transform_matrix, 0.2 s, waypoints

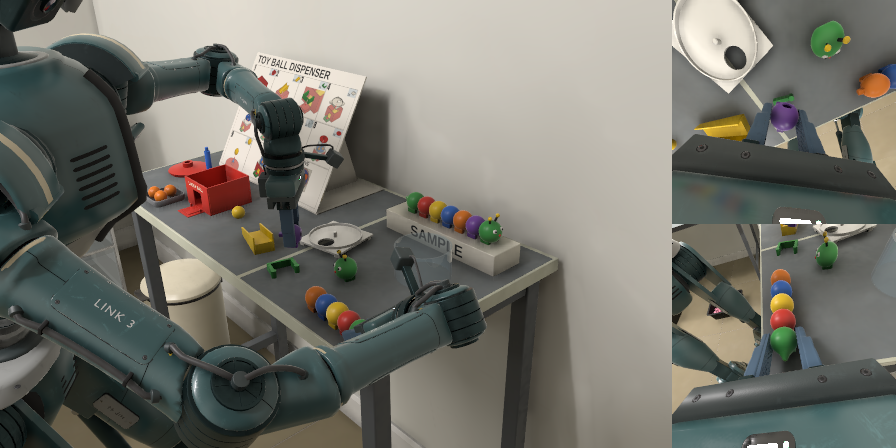R 438 -4 23, -50 67 -54, 80 60 1, 33. L 333 235 68, 1 -1 -100, -14 -99 1, 34. Base. Camera 406 -790 574, 0 90 -43, 100 -3 -5
right matrix: -0.328 0.799 -0.504 0.438 0.427 0.602 0.675 -0.004 0.842 0.006 -0.539 0.023; gripper: 0.033
left matrix: 0.990 -0.137 0.009 0.333 -0.137 -0.990 -0.008 0.235 0.010 0.006 -1.000 0.068; gripper: 0.034
base: 0.000 0.000 0.000

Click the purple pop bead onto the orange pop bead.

right matrix: -0.330 0.799 -0.503 0.438 0.429 0.602 0.674 -0.004 0.841 0.007 -0.541 0.022; gripper: 0.000
left matrix: 0.930 -0.368 0.007 0.334 -0.368 -0.930 -0.009 0.202 0.010 0.005 -1.000 0.069; gripper: 0.000
